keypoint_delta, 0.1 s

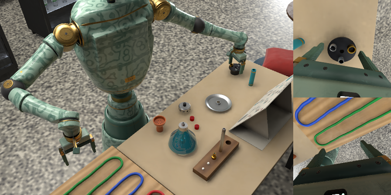R -335 999 772, 0 100 0, -86 0 -52, 110. L 499 1168 1560, -1 100 0, -36 -1 93, 110. Base. Camera 1213, -4 67 74, 100 6 0

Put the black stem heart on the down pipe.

R500500500 L500508499501499501501500501
